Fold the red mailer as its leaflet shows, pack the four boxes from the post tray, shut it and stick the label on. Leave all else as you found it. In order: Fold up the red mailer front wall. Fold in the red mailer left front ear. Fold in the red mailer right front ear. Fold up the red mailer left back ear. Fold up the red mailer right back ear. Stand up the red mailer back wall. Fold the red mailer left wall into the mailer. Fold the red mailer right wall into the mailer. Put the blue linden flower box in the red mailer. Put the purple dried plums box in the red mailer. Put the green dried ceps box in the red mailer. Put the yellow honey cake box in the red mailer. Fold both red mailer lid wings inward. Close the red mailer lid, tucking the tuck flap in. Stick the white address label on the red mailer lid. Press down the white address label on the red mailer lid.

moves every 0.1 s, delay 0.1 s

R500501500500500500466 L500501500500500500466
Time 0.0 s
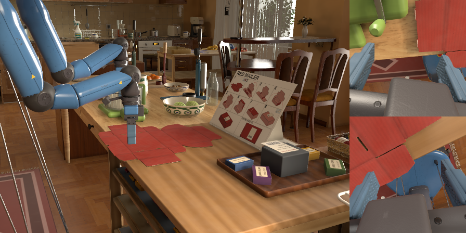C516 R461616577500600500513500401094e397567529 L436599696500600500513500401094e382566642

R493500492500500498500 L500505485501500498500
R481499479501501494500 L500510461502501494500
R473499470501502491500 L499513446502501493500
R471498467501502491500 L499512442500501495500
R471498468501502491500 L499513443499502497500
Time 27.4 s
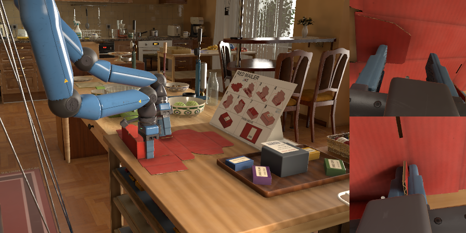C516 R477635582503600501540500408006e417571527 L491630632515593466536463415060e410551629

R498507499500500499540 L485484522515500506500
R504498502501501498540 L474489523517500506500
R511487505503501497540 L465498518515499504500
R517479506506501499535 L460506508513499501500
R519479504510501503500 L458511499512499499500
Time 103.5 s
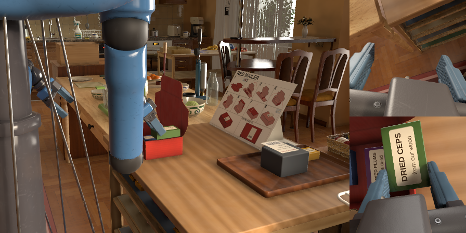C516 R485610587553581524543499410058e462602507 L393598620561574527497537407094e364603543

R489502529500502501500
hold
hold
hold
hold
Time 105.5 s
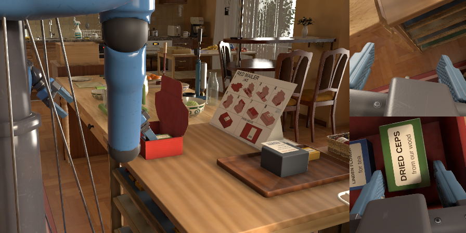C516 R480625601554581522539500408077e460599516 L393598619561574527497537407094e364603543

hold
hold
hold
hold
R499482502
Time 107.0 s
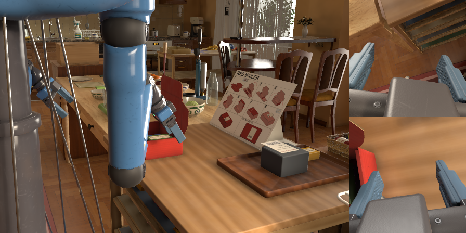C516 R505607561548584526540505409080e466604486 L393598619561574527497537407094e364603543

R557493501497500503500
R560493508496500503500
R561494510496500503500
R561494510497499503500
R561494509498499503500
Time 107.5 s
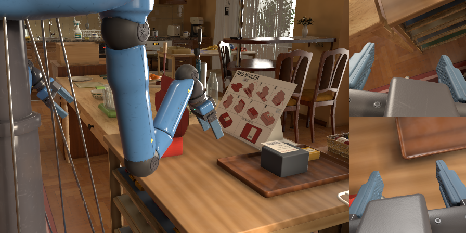C516 R538603562542588521541503409080e474603500 L393598620561574527497537407094e364603543

R561495509498500502500
R561496510497500502500
R561497512497500503500
R561498513498500503500
R560498516498499502500
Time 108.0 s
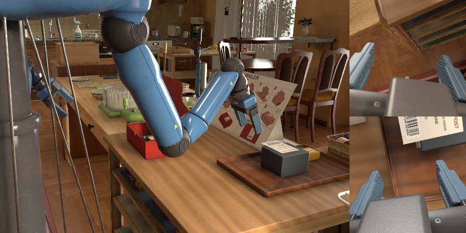C516 R571600566536592517542501409080e496594515 L393598619561574527497537407094e364603543

R560498518498499502500
R559499520498500503500
R557499521498500503500
R548500519
R539500517499500501500
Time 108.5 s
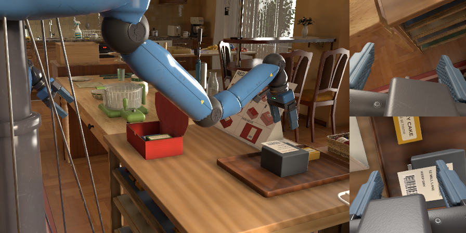C516 R604599576530594514543500410080e520574527 L393598619561574527497537407094e364603543

R535500516499499501500
R523500510
R508501504500500500500
hold
hold
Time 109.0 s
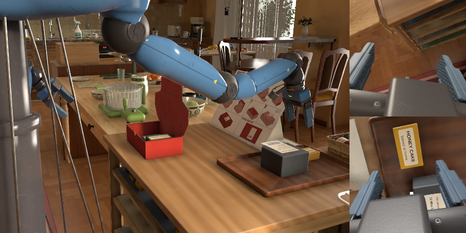C516 R616599581528595513543500410080e531556532 L393598619561574527497537407094e364603543

hold
hold
R499501501
R499500500
hold
hold
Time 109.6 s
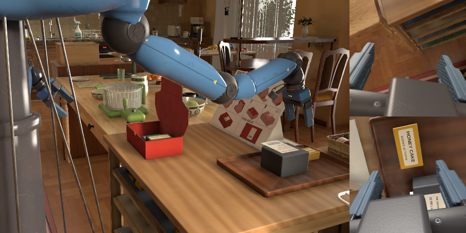C516 R616599580528595513543500410080e531557532 L393598619561574527497537407094e364603543

hold
R499503501 L499504502
R499508501e507506492 L499509502e503509492
R499516501e507514492 L499517502e503517492
R499522502e507518492 L500523502e503521491
R499526502e506519492 L500527502e504522488
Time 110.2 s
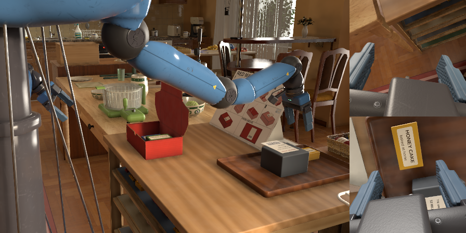C516 R616604580528595513543500410080e531560532 L393603619561574527497537407094e364606542

R499525502e506519492 L500526502e503522489
R499522501e506518492 L499523502e503521491
R499518501e507517492 L499520502e503520493
R499518501e507517492 L499520501e503521493
R499518501e507517493 L500519502e503521494
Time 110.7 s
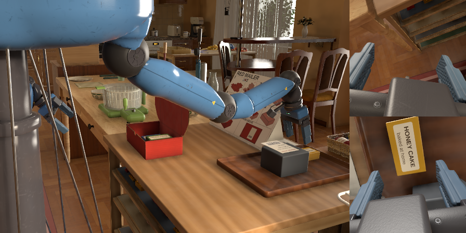C516 R616616580528595513543500410080e531572532 L393615619561574527497537407094e364617541

R500514501e507516493 L500515502e502520497
hold
hold
hold
R498503501
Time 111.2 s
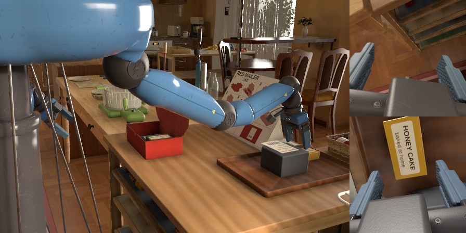C516 R616620580528595513543500410080e532578532 L393619619561574527497537407094e364625543

hold
R500505502
R505515504
R508524505500499501460
R505525503500499501460
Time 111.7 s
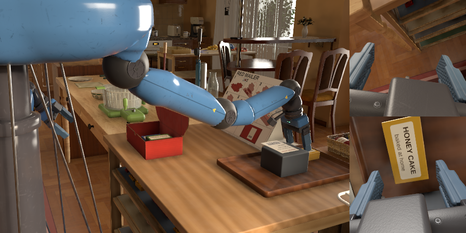C516 R617624581528595513544500410080e532577532 L393619619561574527497537407094e364624543

R501520501500500500460
R500511501
R499504501500500499460
R499501501500500500490
R498501501500500500490
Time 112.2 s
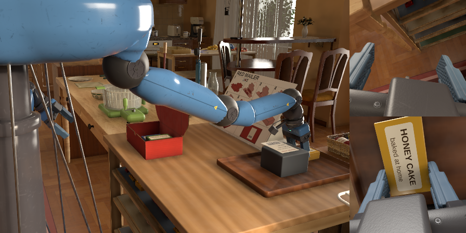C516 R619631581528595513544500410057e533575532 L393619619561574527497537407094e364624543

R499501501500500500490
hold
hold
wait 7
R498500501
R498497501e505497492 L499499502e503498493
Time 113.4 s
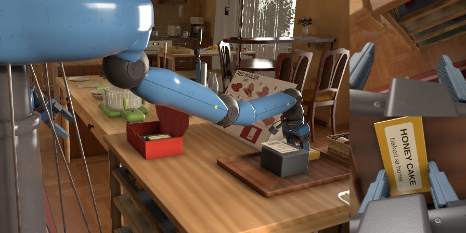C516 R619631582527595513544500410057e534574532 L393619619561574527497537407094e364624543

R499492501e506490493 L499493502e503492493
R499486500e506482493 L499488502e503486492
R499480500e506479493 L499483501e503482492
R499476501e506478493 L499479501e503481495
R498476501e506479493 L499477502e502481497
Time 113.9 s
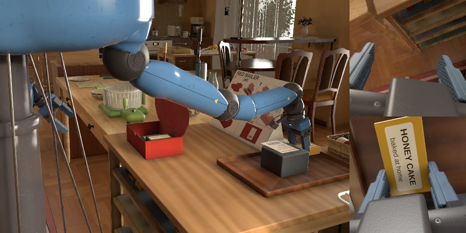C516 R619625581527595514544500410057e533569532 L393613619561574527497537407094e364618543

R498479501e506479493 L500480502e503481495
R499481501e506478493 L500483502e503481493
R499481501e507478493 L499483502e503482492
R499482501e506478493 L499483502e503482492
R498481501e506478492 L499483502e503482492
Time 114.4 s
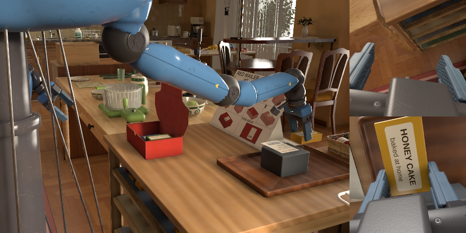C516 R619612581527595514544500410057e533558532 L393601619561574527497537407094e363607544

R498480501e506478492 L500483502e503481492
R499480501e507477492 L500482502e503481492
R499481501e507477492 L499482502e503482492
R499482501e507478492 L499483502e503482492
R498482501e507478492 L499484502e504482491
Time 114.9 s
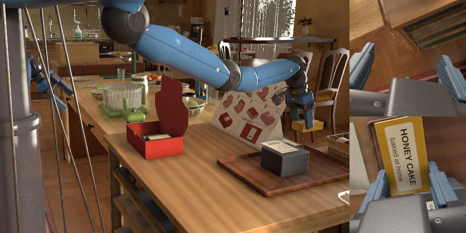C516 R619601581527595514544500410057e533546532 L393589619561574527497537407094e363596544

R498480502e507478492 L499483502e504481491
R499480502e507477492 L499482502e504481491
R499481501e507477492 L499483502e504482491
R499483501e507478492 L500485502e504482490
R498488501e507479492 L500489502e504483487
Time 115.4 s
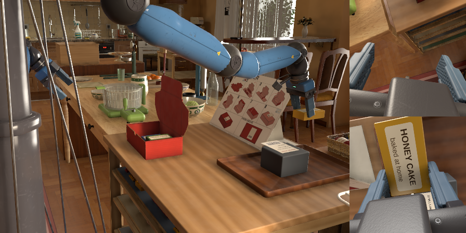C516 R619590581527595514544500410057e533535532 L393578619561574527497537407094e363585544

R498493501e507485492 L499494502e504489487
hold
hold
hold
hold
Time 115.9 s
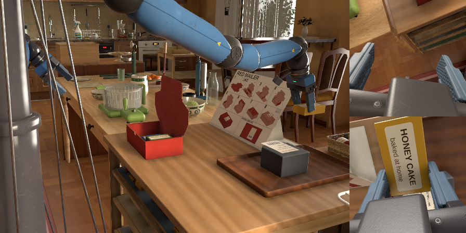C516 R618586581527595514544500410057e533530532 L393575619561574527497537407094e364579543

hold
R487501496
R474502490
R469503488
R469502489
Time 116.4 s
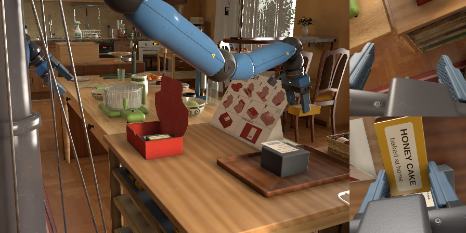C516 R612587578528595514544500410057e528539530 L393575619561574527497537407094e364579543

R461505487
R450508483
R442511480
R438512480499501500500
R436514481
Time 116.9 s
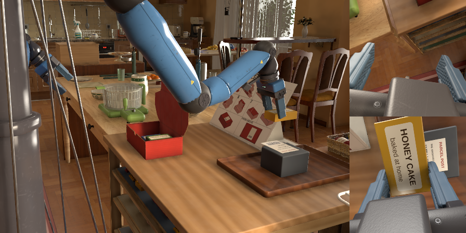C516 R586590569528595514544500410057e510561520 L393575619561574527497537407094e364579543

R434516484
R434516488
R434516491500501500500
R433516493
R433516495499501501500
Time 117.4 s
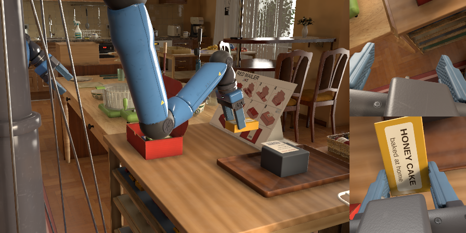C516 R550597561529595514542500409057e484577506 L393575619561574527497537407094e364579543

R433516496
R433516495
R433515496500501500500
R433514497
R436513507
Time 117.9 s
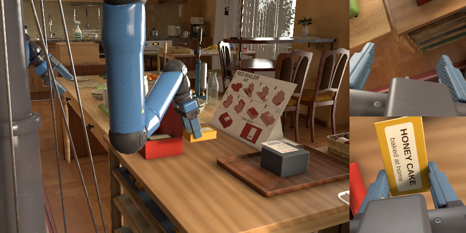C516 R513605557530595513540500409057e466581488 L393575619561574527497537407094e364579543

R441511524
R448509540
R456508552
R463506560500501501500
R469505563500501501500
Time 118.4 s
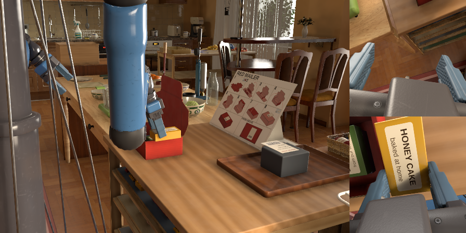C516 R485609575530595512540499408057e466581494 L393574619561574527497537407094e364579543

R473504565
R477503566
R481502568
R484502569
R488502554
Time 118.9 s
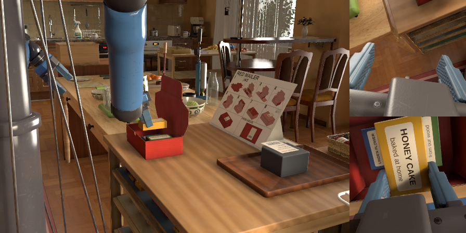C516 R473610610529595512539499408057e461571526 L393574619561574527497537407094e364579543

R494502528
hold
hold
hold
hold
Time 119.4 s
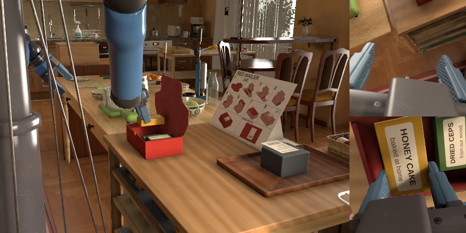C516 R471610620529595512540500408057e460564538 L393574619561574527497537407094e364579543

hold
R499504505
R500504506
hold
hold
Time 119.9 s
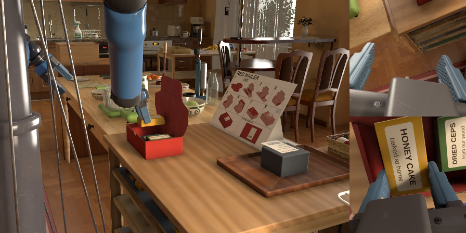C516 R471611621529595512540500408057e460564539 L393575619561574527497537407094e364579543

hold
hold
R500516503
R501530503
R501530503
R500524504
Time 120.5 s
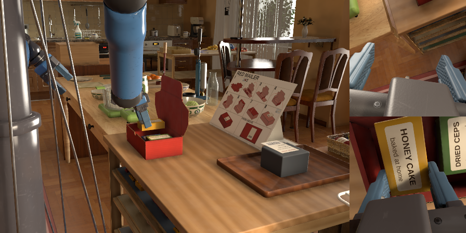C516 R471617621529595512540499408057e460564539 L393574619561574527497537407094e364579543

R499520503
R499516503500499500517
R499510503
hold
hold
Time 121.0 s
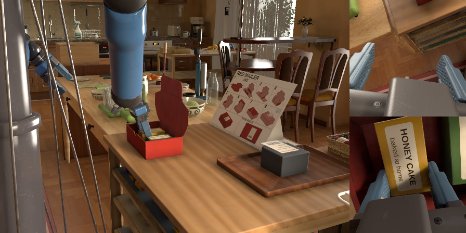C516 R471625621529595512540500409057e460564539 L393574619561574527497537407094e364579543

hold
hold
hold
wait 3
R500502503
hold
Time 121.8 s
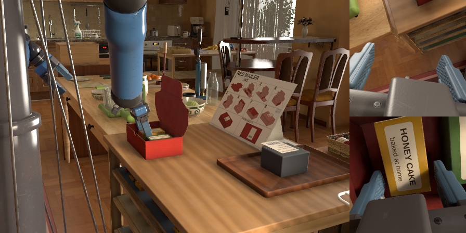C516 R471625621529595513540500409074e460564539 L393574619561574527497537407094e364579543

hold
hold
R499482502
R496462501501500500500
R483462496504500500500
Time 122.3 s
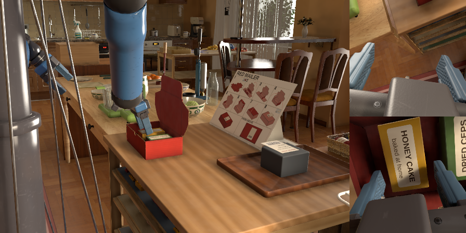C516 R471619621529595513541500409074e460564538 L393575619561574527497537407094e364579543

R473474490506500500500
R480487493504501500500
hold
hold
R500503503
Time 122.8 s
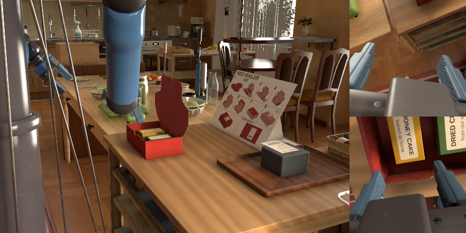C516 R463608617529594519540507409074e457567533 L393574619561574527497537407094e364579543

hold
B500504495
B500511486
B501520477
B502527469
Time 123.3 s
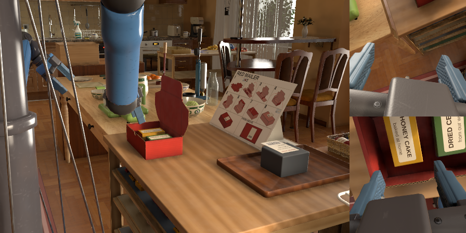C516 R465608617529594518537507407074e456567533 L395574621562574525494537407094e363579545

B502534460
B502540452
B503546446
B504550441
B506558441
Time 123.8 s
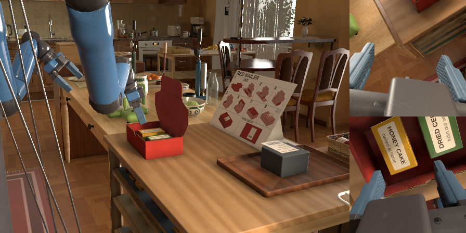C516 R468608614532594512519506402074e446567533 L400574631566574513477536410094e356579561

B513565438
B517569444
B516567443
B507560432
L506503500 B503554431
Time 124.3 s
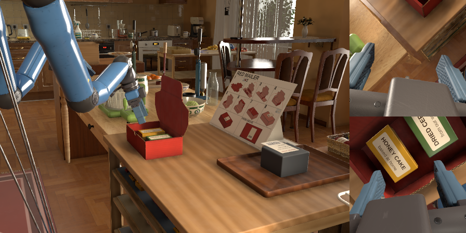C516 R469608615535594504495506400074e429570536 L407575648567574497456537418094e348580586

B501549435
B500544441
B500539448
B500534456
B500528465
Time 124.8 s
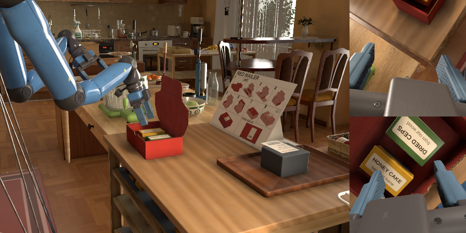C516 R474608610534594496473506404074e416570544 L421575656564574482438537430094e348580611

B501521474
B501514484
B500506493
hold
hold
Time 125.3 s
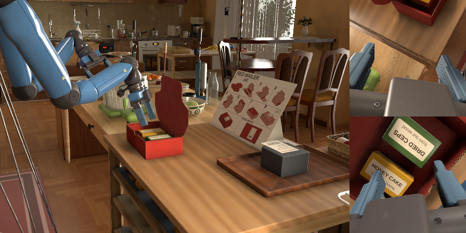C516 R475609609534594494466506406074e411570547 L425575659563574477433536435094e350580620

hold
hold
hold
hold
hold
